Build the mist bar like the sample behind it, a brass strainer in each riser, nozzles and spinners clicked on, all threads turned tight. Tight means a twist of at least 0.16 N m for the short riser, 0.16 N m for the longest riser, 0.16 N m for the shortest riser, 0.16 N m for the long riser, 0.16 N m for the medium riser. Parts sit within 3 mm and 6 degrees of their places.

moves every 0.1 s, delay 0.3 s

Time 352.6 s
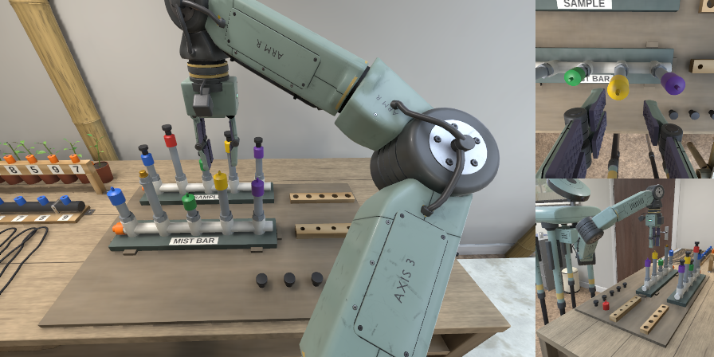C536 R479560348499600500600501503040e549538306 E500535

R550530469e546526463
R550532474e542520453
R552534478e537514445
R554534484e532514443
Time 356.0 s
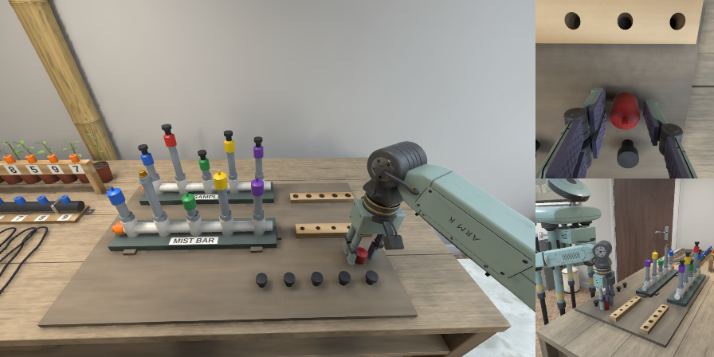C536 R555616333500600500600500503040e590572251 E500535

hold
hold
hold
hold
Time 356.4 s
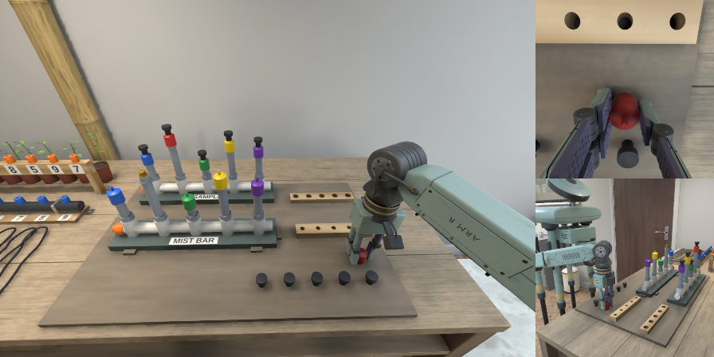C536 R555616333500600500600500503027e590572251 E500535

hold
hold
hold
R500493500
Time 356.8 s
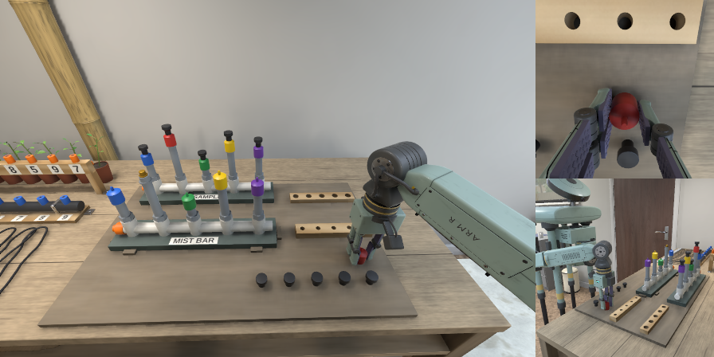C536 R555616333500600500600500503027e590572251 E500535

R496487499
R484481498
R469478496
R454474494
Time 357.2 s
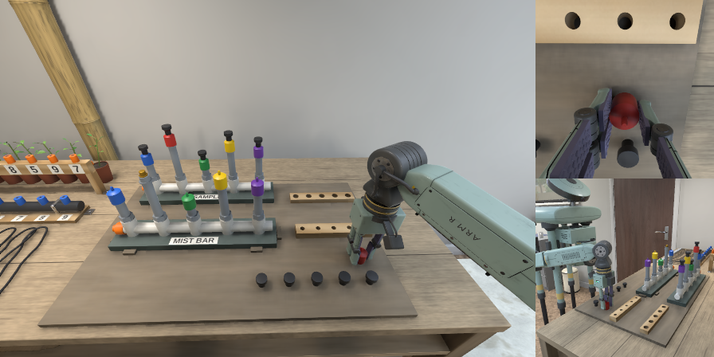C536 R555615333500600500600500503027e589572251 E500535

R444472492e491473521
R438471492e488469525
R438472492e485469528
R437471494e481468533
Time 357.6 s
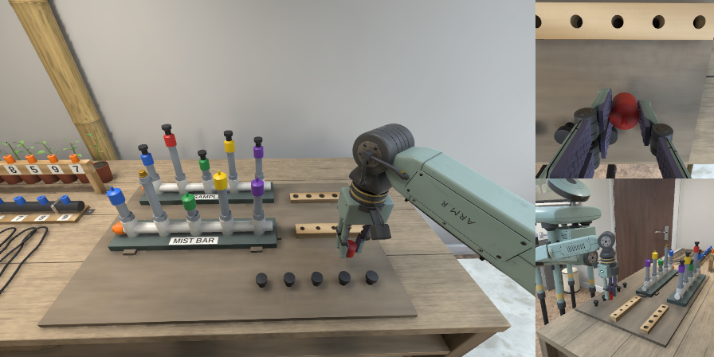C536 R544606332500600500600500503027e588565255 E500535

R437471496e477467535
R437472499e474472541
R438472502e471482548
R438471506e466490557
